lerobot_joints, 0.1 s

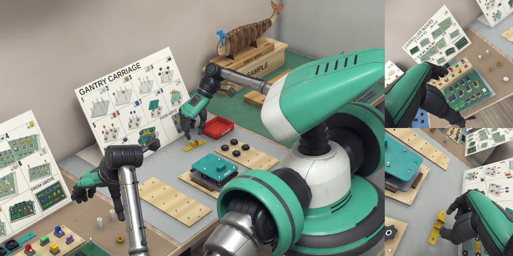R joints 87 26 -72 30 111 -81 -82, 651 -236 895, 1 0 -100, 16 99 0, 18, tips 15 23 124, 15 70 125, 6 43 75, -10 40 66, -22 39 60. L joints -12 73 61 131 85 -98 25, 363 380 1116, 0 0 -100, -100 0 0, 96, tips 15 12 123, 21 -106 124, 4 -106 125, -13 -107 122, -28 -104 102. Torso joints 236. Base. Camera -591 1088 2065, 58 -61 -53, -73 -68 -1
{"right_j1.pos": 86.7, "right_j2.pos": 26.5, "right_j3.pos": -72.1, "right_j4.pos": 29.8, "right_j5.pos": 110.8, "right_j6.pos": -81.2, "right_j7.pos": -82.4, "right_grip.pos": 19, "right_thumb_x.pos": 14.7, "right_thumb_y.pos": 23.4, "right_thumb_z.pos": 124.3, "right_index_x.pos": 15.4, "right_index_y.pos": 69.9, "right_index_z.pos": 125.3, "right_middle_x.pos": 6.2, "right_middle_y.pos": 43.3, "right_middle_z.pos": 74.5, "right_ring_x.pos": -9.9, "right_ring_y.pos": 40.2, "right_ring_z.pos": 66.2, "right_little_x.pos": -21.6, "right_little_y.pos": 38.9, "right_little_z.pos": 59.7, "left_j1.pos": -12.2, "left_j2.pos": 72.7, "left_j3.pos": 61.1, "left_j4.pos": 130.6, "left_j5.pos": 84.8, "left_j6.pos": -98.3, "left_j7.pos": 25.4, "left_grip.pos": 100, "left_thumb_x.pos": 15.0, "left_thumb_y.pos": 12.0, "left_thumb_z.pos": 123.1, "left_index_x.pos": 21.1, "left_index_y.pos": -105.7, "left_index_z.pos": 124.2, "left_middle_x.pos": 4.0, "left_middle_y.pos": -106.2, "left_middle_z.pos": 125.3, "left_ring_x.pos": -12.5, "left_ring_y.pos": -106.9, "left_ring_z.pos": 121.5, "left_little_x.pos": -28.1, "left_little_y.pos": -104.4, "left_little_z.pos": 102.2, "t1.pos": 236.1, "forward.pos": 0.0, "left.pos": 0.0, "turn_left.pos": 0.0}

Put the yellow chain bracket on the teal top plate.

{"right_j1.pos": 87.9, "right_j2.pos": 22.3, "right_j3.pos": -72.2, "right_j4.pos": 21.4, "right_j5.pos": 110.5, "right_j6.pos": -83.1, "right_j7.pos": -86.5, "right_grip.pos": 19, "right_thumb_x.pos": 14.8, "right_thumb_y.pos": 23.2, "right_thumb_z.pos": 124.3, "right_index_x.pos": 15.2, "right_index_y.pos": 70.2, "right_index_z.pos": 125.3, "right_middle_x.pos": 6.1, "right_middle_y.pos": 43.3, "right_middle_z.pos": 74.6, "right_ring_x.pos": -10.0, "right_ring_y.pos": 40.1, "right_ring_z.pos": 66.7, "right_little_x.pos": -21.0, "right_little_y.pos": 39.0, "right_little_z.pos": 60.3, "left_j1.pos": -12.2, "left_j2.pos": 72.8, "left_j3.pos": 61.1, "left_j4.pos": 130.7, "left_j5.pos": 84.9, "left_j6.pos": -98.3, "left_j7.pos": 25.5, "left_grip.pos": 100, "left_thumb_x.pos": 15.0, "left_thumb_y.pos": 12.0, "left_thumb_z.pos": 123.1, "left_index_x.pos": 21.1, "left_index_y.pos": -105.7, "left_index_z.pos": 124.2, "left_middle_x.pos": 4.0, "left_middle_y.pos": -106.2, "left_middle_z.pos": 125.3, "left_ring_x.pos": -12.5, "left_ring_y.pos": -106.9, "left_ring_z.pos": 121.5, "left_little_x.pos": -28.1, "left_little_y.pos": -104.4, "left_little_z.pos": 102.2, "t1.pos": 236.1, "forward.pos": 0.0, "left.pos": 0.1, "turn_left.pos": 0.0}
